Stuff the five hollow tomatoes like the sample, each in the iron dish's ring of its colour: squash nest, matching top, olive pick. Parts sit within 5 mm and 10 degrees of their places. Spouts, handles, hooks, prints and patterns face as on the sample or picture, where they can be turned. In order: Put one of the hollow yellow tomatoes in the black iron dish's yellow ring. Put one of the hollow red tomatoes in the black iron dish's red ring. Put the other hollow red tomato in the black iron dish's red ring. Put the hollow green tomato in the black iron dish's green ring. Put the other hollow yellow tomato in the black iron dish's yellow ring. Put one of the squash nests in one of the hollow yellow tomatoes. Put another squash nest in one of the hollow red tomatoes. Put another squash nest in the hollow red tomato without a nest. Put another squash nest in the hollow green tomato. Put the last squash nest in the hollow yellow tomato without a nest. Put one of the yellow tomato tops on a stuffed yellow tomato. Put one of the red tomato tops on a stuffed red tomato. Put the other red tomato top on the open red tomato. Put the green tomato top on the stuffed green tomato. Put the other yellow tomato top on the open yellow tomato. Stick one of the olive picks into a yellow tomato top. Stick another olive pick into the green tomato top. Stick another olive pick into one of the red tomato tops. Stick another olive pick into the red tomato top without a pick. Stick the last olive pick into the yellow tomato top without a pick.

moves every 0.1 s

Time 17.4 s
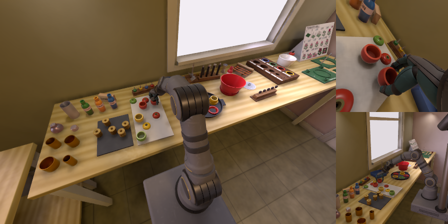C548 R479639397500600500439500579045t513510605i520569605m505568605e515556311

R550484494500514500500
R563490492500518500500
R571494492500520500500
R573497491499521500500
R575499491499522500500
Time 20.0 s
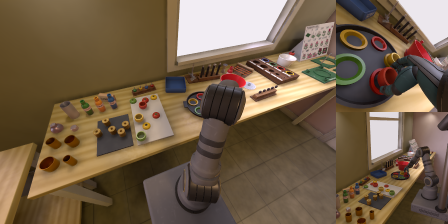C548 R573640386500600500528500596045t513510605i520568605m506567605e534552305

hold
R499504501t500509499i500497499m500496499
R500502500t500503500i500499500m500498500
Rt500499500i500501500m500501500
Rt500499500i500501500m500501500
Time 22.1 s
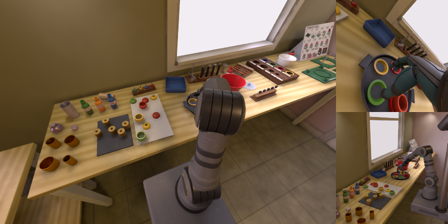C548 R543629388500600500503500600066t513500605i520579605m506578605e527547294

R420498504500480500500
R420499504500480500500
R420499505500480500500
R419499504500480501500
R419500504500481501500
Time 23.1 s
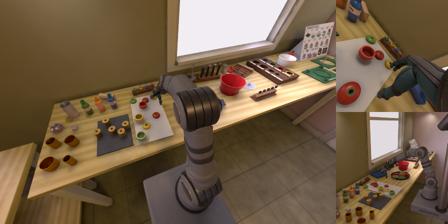C548 R482629391501600500453500588066t513500605i520579605m506578605e516550300

R429505503500483501500
R444509503500486501500
R459511501500490501500
R476509501
hold
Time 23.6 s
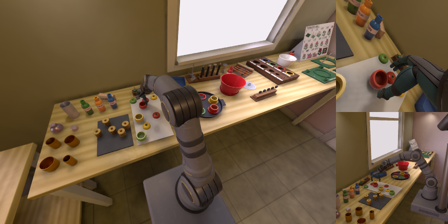C548 R461632391500600500438500579066t513500605i520579605m506578605e509555306

R496502500500499500500
R499500500
hold
hold
R501507501
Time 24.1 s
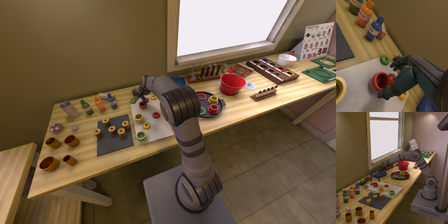C548 R460632391500600500437500578066t513500605i520579605m506578605e509556307

R501515501
R502522500
R501524500
R501521500
R500515500t500502500i500497500m500497500
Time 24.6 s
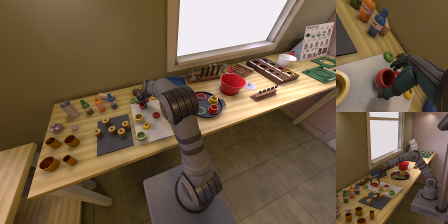C548 R460639391500600500437500578066t513500605i520579605m506578605e508557309

R501510500t500508500i500492500m500492500
Rt500511500i500488500m500488500
Rt500511500i500488500m500488500
Rt500500499i499500500m500499500
Rt500504500i499500500m500500499
Rt501509500i499499500m500499499
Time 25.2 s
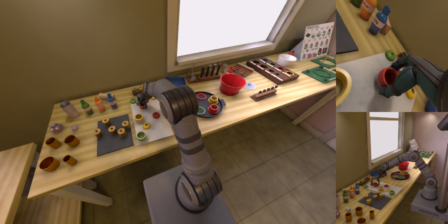C548 R460642391500600500437500578050t513507604i520570605m506569605e508558310

R500496501t501511500i500496500m500496499
R501492501
R508485503500502500500t500510499i500493499m500493499
R518480505500504500500e503492490
R536481510500509500500t500510499i499493499
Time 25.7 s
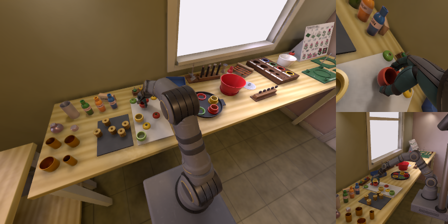C548 R462638392500600500439500579046t513510605i520568605m506568605e509557309

R552484513500513500500t500511499
R566490517500516500500
R573494519500518500500
R577498520500519500500
R578499520500520500500
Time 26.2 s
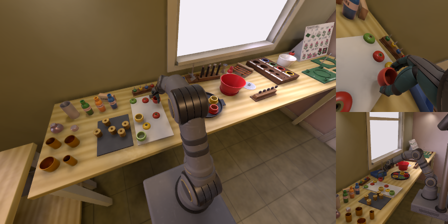C548 R485635398500600500455500590045t513510605i520568605m506568605e514554307

R578499520500520500500
R578500520500519500500
R578500520500519500500
R578500520500519500500
R578499520500520500500
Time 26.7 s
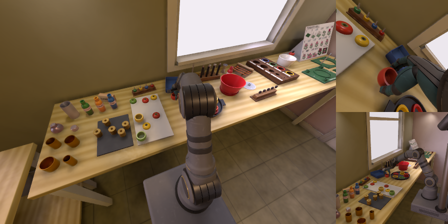C548 R514635406500600500480500598045t513510605i520568605m506568605e520555310

R578500520500520499500
R578499521500520499500
R577500520500519499500
R574501519500518500500
R569503517501517500500
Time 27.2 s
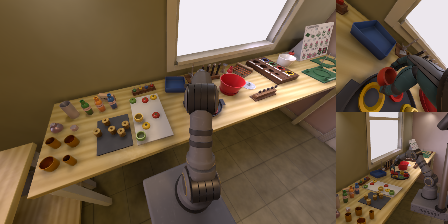C548 R541635413500600499503501600045t513510605i520568605m506568605e526560318

R555507514501514500500
R540509510501510499500
R523508506500506499500
R512505503
hold
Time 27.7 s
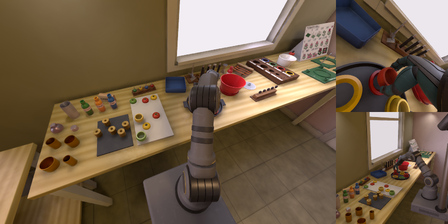C548 R559637418500600500519500598045t513510605i520567605m506568605e529565323

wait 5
R499499500
hold
hold
hold
R500508500
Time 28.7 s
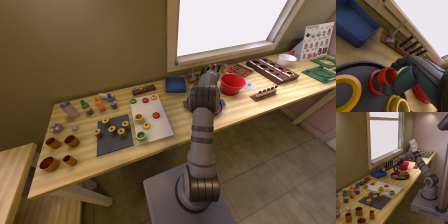C548 R559637418500600500519500598045t513510605i520567605m506568605e529566323

R500515500e499505504
R500518500e499506505
R500514501
hold
R500504500t501508499i500496500m499496500
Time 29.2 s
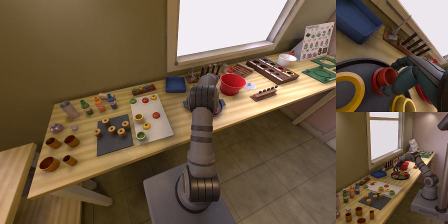C548 R559642418500600500519500598045t513510605i520567605m506568605e529567325

Rt500503500i500499500m500499500
Rt500499500i500501500m500501500
Rt500499500i500501500
Rt500498500i500502500m500502500
Rt500498500i500502500m500502500
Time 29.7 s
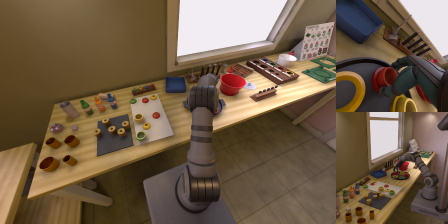C548 R559643418500600500519500598050t513507605i520570605m506570605e529567325

Rt500497500i500503500m500503500
hold
Rt500499500i500502500m500502500
hold
R500499500t500498500i500503500m500503500
R500496500t500495500i500506500m500506500
R500491500
R497483498
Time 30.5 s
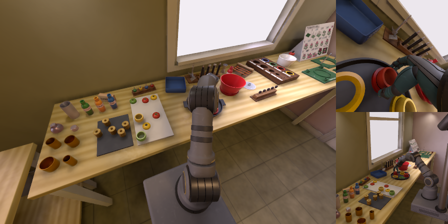C548 R559642418500600500519500598063t512502605i520578605m506577605e529567324

R493475494
R481471484
R470469474500501500500
R458474464
R451480457500502501500
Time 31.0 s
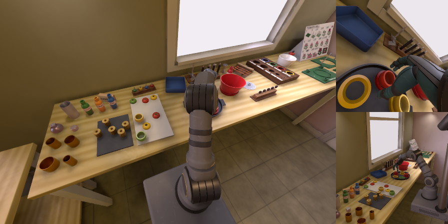C548 R552632412501600500520500598065t512500605i520578605m506578605e524559316

R447488453
R446493451
R445497451499501500500
R444499451499501500500
R444500451499502500500
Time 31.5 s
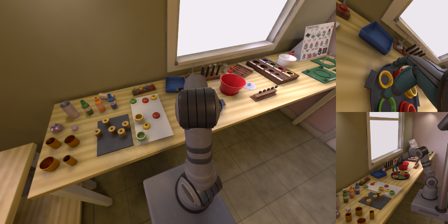C548 R532628394500600500522500598065t512500605i520579605m506578605e517549297

R445500451
R445501451
R445503451499501501500e546492471
R444503451499501501500e553496482
R444501453500502500500e547499490
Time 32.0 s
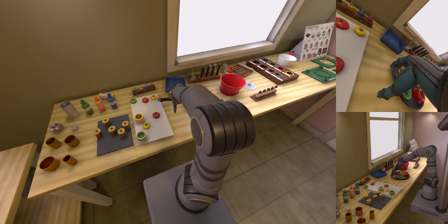C548 R511629374500600499523501597065t512500605i520579605m506578605e527544283

R444497453
R444497453
R445498452501502500500
R445499452
R445500451500502500500
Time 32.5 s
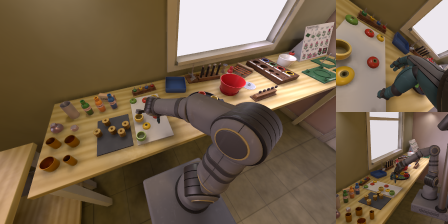C548 R489629356500600500526500597065t512500605i520579605m506578605e534544281

R445500452
R448502454
R452505457499501500500
R461508466
R472511475
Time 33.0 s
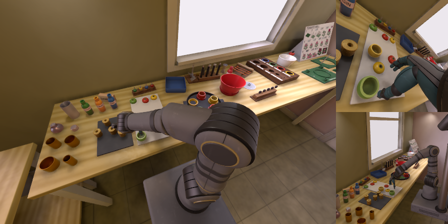C548 R470630338501600500527500596065t512500605i520579605m506578605e525544279

R483509485
R492506493500500501500
hold
hold
hold
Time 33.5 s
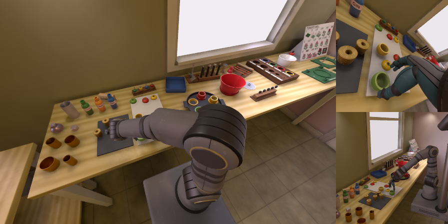C548 R465632334500600500528500596065t512500605i520579605m506578605e521544279

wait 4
R501499502
hold
hold
R501500501
hold
hold
R501508500
R501516500
R501523500
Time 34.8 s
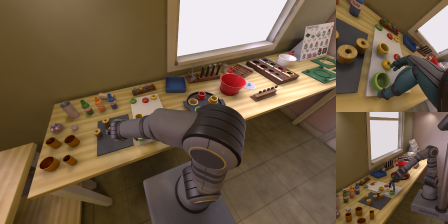C548 R466634334500600500527500596065t512500605i520579605m506578605e520544279

R501525501
R501521501
R500515501t500502500i500496500m500497500
R500509501t500508500i500491500m500491500
R500506500t500511500i500487500m500488500
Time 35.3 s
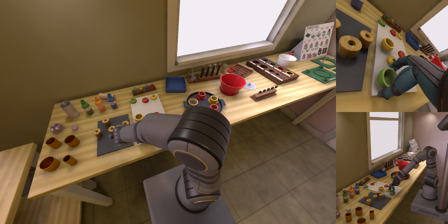C548 R466641334500600500528500596059t513503605i520574605m506575605e515545278

Rt500511500i500488500m500488500
Rt500505500i500499500m500495500
Rt501502500i499500500m499500500
R501500501t501507500i499498500m500499499
R501496501t501511499i499494500m500496499
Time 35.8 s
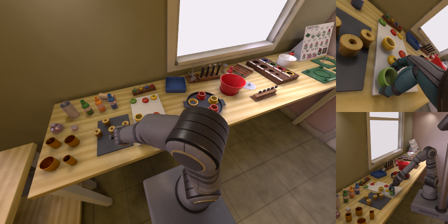C548 R466642334500600500528500596049t513507605i520569605m505569605e514545278

R502492502
R507486505t500511499i500493499m500494499
R516481509
R531481518
R546484526500499500500
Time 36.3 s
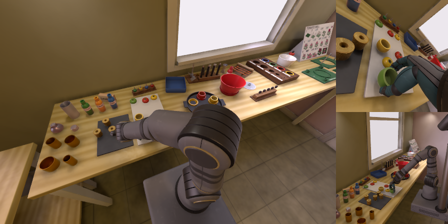C548 R470637337500600500528500596047t512508604i520568605m506568605e521544279

R557490533e548500506
R564495536500498500500e548502505
R566498537e544504502
R567500538500498499500e539505498
R568500538500498499500
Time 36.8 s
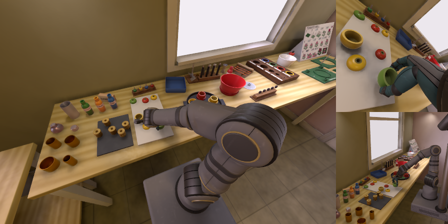C548 R492635350499600500525500597047t512508604i520567605m506568605e538545280

R568500538500498499500
R568500538500498500500
R568500538e512503499
R568500538501498500500e509502503
R568500538e508503509
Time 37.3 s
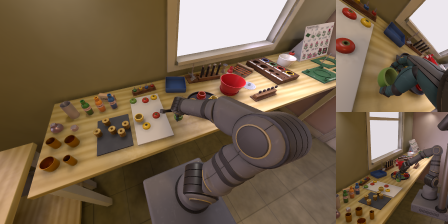C548 R518635365499600499523501597047t512508604i520567605m506568605e545547279

R568499539501498499500e514506513
R567499539501498499500e526511517
R565501537
R561504534500499499500
R549509526500499499500
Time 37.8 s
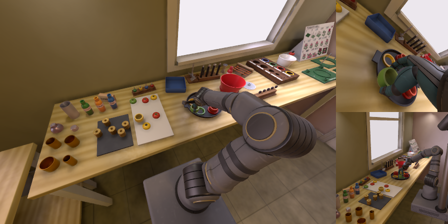C548 R543635379499600500520500598047t512508604i520567605m506568605e555551285

R536511519
R521509511
hold
hold
R501501501
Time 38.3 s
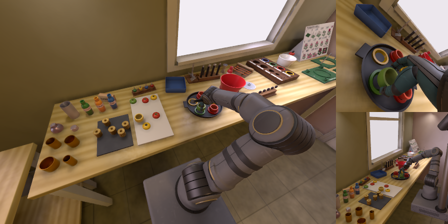C548 R552638384500600500520500598047t512508604i520567605m506568605e561555289

hold
hold
R499508501
R499515502
R499517502
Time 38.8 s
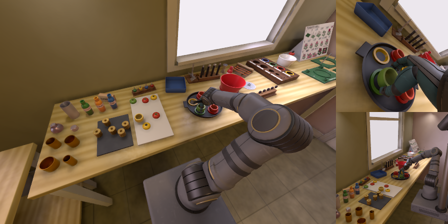C548 R552640385500600500520500598047t512508604i520567605m506568605e561555290

R499514502
R499508501
Rt501509500i499496500m500496500
R500502500t500503500i500499500m500499500
Rt500499500i500501500m500501500
